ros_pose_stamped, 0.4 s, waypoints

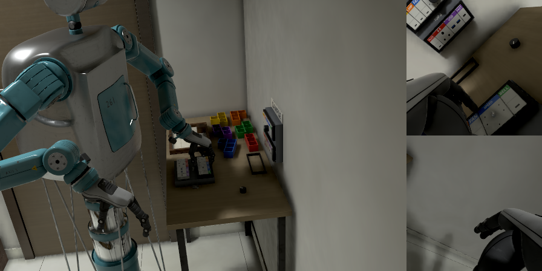R 276 -391 237, 0 0 -100, 100 0 0, 96, tips 15 -12 123, 21 106 124, 4 106 125. L 314 253 50, 0 1 -100, -95 -30 0, 28, tips 15 -17 124, 15 -76 125, 7 -43 74. Base. Camera 683 -1116 841, -23 87 -43, 97 21 -8
right_pose: {position: {x: 0.2764, y: -0.3908, z: 0.2365}, orientation: {x: 0.707, y: 0.707, z: 0.000, w: 0.000}}
right_gripper: {position: 0.0960}
right_thumb: {thumb_x: 0.0150, thumb_y: -0.0120, thumb_z: 0.1231}
right_index: {index_x: 0.0212, index_y: 0.1056, index_z: 0.1243}
right_middle: {middle_x: 0.0040, middle_y: 0.1063, middle_z: 0.1253}
left_pose: {position: {x: 0.3142, y: 0.2533, z: 0.0495}, orientation: {x: -0.806, y: 0.592, z: 0.001, w: 0.003}}
left_gripper: {position: 0.0280}
left_thumb: {thumb_x: 0.0151, thumb_y: -0.0168, thumb_z: 0.1242}
left_index: {index_x: 0.0151, index_y: -0.0763, index_z: 0.1254}
left_middle: {middle_x: 0.0065, middle_y: -0.0434, middle_z: 0.0743}
base: {forward: 0.0000, left: 0.0000, turn_left: 0.000}

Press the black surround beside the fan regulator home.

right_pose: {position: {x: 0.2764, y: -0.3907, z: 0.2368}, orientation: {x: 0.707, y: 0.707, z: 0.000, w: 0.000}}
left_pose: {position: {x: 0.3130, y: 0.2530, z: 0.0342}, orientation: {x: -0.806, y: 0.592, z: 0.002, w: 0.003}}
left_gripper: {position: 0.0278}
left_thumb: {thumb_x: 0.0153, thumb_y: -0.0167, thumb_z: 0.1242}
left_index: {index_x: 0.0152, index_y: -0.0765, index_z: 0.1253}
left_middle: {middle_x: 0.0065, middle_y: -0.0432, middle_z: 0.0746}
base: {forward: -0.0002, left: 0.0003, turn_left: 0.000}
